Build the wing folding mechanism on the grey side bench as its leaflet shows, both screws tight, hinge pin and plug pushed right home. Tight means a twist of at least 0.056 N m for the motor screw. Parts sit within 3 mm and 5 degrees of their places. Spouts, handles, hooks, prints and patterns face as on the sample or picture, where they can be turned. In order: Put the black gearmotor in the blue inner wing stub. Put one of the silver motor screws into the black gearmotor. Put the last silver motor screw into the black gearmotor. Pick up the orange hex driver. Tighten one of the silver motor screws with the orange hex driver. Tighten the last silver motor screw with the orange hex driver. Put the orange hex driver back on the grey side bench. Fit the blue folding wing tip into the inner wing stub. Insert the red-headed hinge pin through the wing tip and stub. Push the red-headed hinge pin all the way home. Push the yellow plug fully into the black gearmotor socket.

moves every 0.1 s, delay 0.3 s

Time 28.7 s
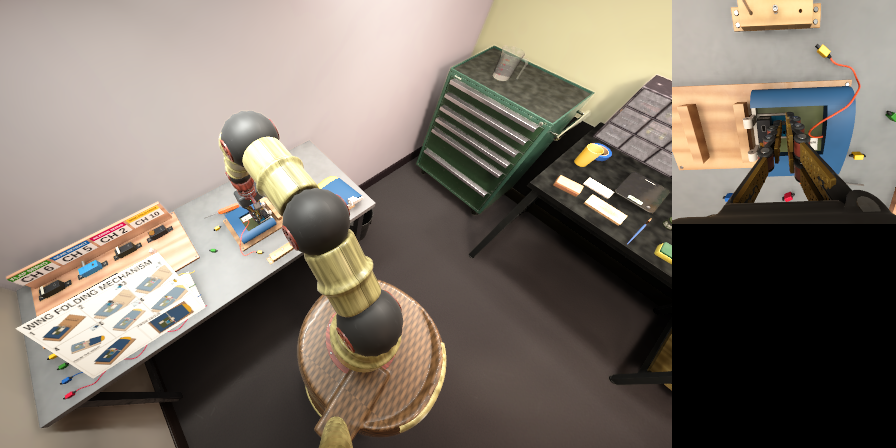C558 R416746409500600500422500438010e457595355

R501489498
R504484492500499500500
R509482485500497500504
R518486475500494500500
R527493466500492500500
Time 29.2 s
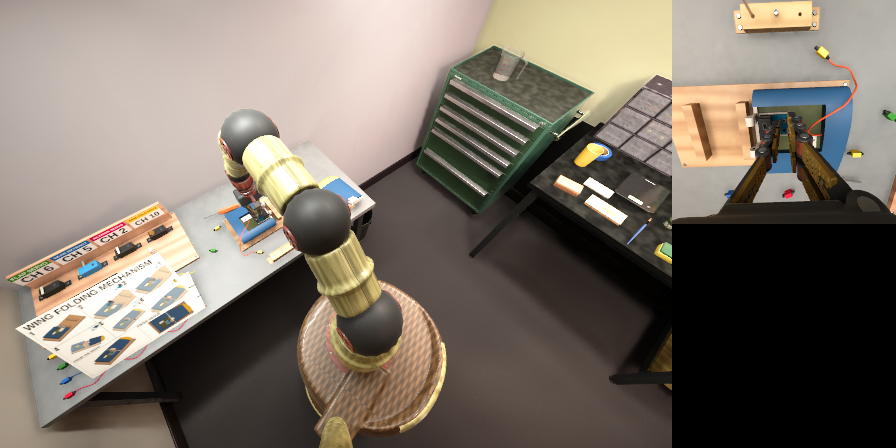C558 R416742407500600499422500438011e458592353

R535504458500491500500
R538512455500490500500
R536517457500490499500
R530516464500491499500
R522513474499494500500
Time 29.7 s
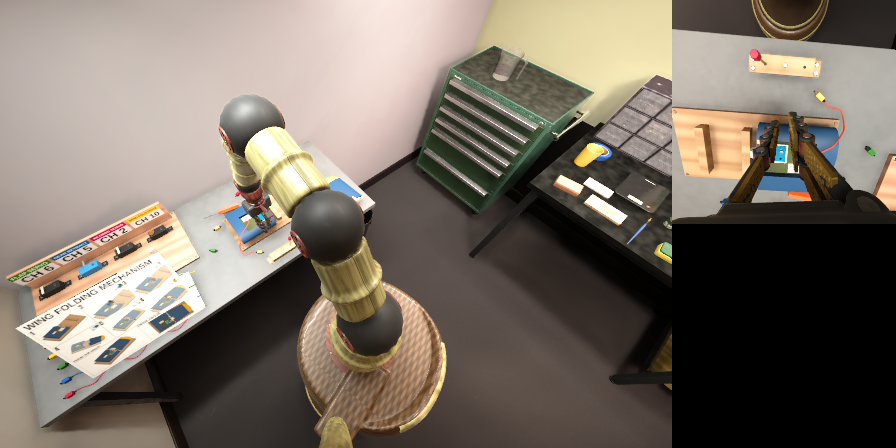C558 R431741389500600500432500426015e463581347

R514508483499497500500
R507503492500498500500
hold
hold
hold
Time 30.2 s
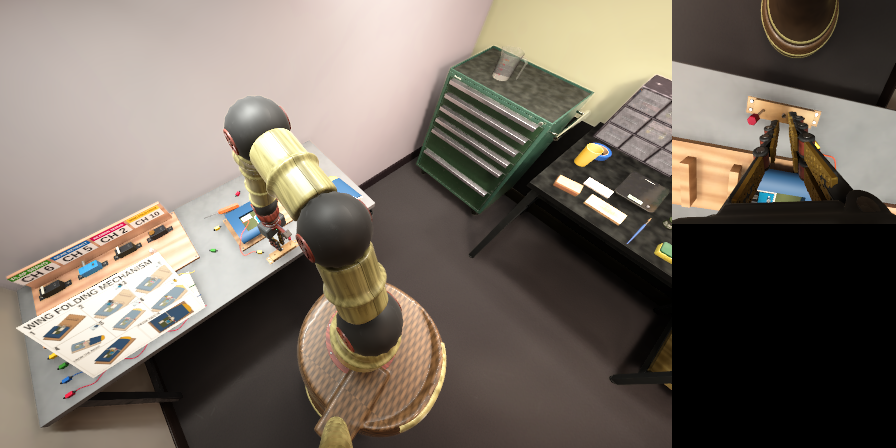C558 R441748377500600500440500420015e465581346

hold
R501502499
R501505499
R501508499
R500508500
R501507499
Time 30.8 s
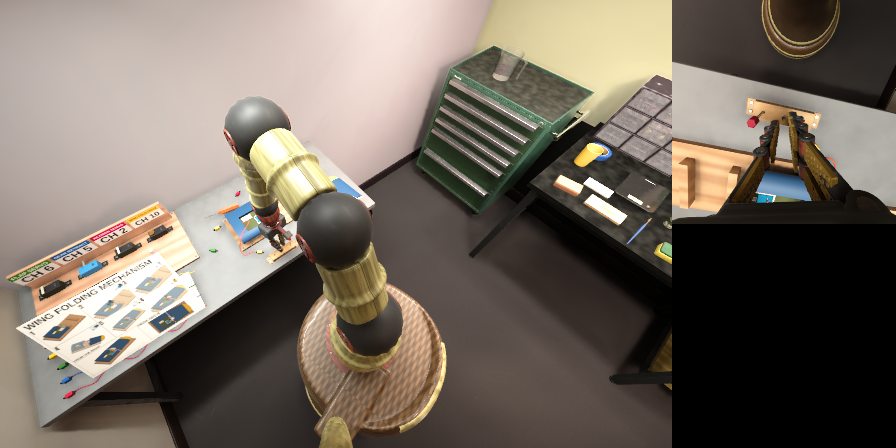C558 R442749377500600500440500420015e465582347

R501504499
R501501499
hold
R500498499500500500485
hold
